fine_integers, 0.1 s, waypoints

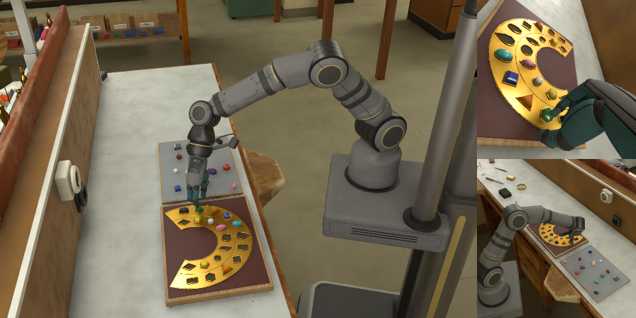R 484 230 39, -1 -8 -100, 13 99 -8, 14, tips 13 20 104, 13 56 104, 6 37 62. Base. Camera 155 1105 808, 20 -79 -57, -97 -23 -3
48398,22965,3890,-2017,-31313,1312,1398,1284,1973,10435,1272,5571,10414,571,3690,6199,0,0,0

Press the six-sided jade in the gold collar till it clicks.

48322,22634,4133,-1993,-31218,1629,982,1285,2485,10385,1296,5493,10472,569,3696,6051,8,-11,-1
